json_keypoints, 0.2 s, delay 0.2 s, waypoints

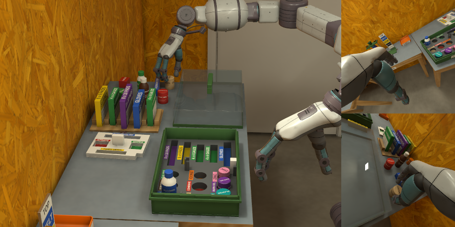R 769 -606 60, 0 -1 -100, 75 67 0, 45, tips 21 25 153, 30 91 154, 6 91 154. L 544 500 273, 0 0 -100, -100 0 0, 119, tips 21 14 152, 30 -130 154, 6 -130 154. Base. Camera 848 1505 913, -3 -90 -44, -100 5 -2
{"right": {"points": [768.4, -605.0, 180.2, 744.4, -627.5, 60.3, 793.0, -584.1, 60.2], "thumb": [21.4, 25.4, 153.3], "index": [30.0, 90.8, 154.4], "middle": [5.9, 91.0, 154.2]}, "left": {"points": [543.8, 499.6, 393.1, 474.2, 499.6, 273.1, 613.2, 499.5, 273.1], "thumb": [21.5, 13.7, 151.9], "index": [29.9, -129.6, 153.6], "middle": [5.8, -130.1, 154.5]}, "base": [0.0, 0.0, 0.000]}

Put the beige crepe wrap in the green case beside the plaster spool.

{"right": {"points": [769.2, -605.7, 173.3, 749.7, -622.4, 53.3, 787.7, -588.5, 53.2], "thumb": [21.5, 32.8, 153.2], "index": [30.0, 83.8, 154.4], "middle": [5.9, 82.7, 154.2]}, "left": {"points": [544.2, 498.8, 393.0, 474.7, 498.9, 273.1, 613.7, 498.7, 273.0]}, "base": [-0.4, -0.4, 0.000]}
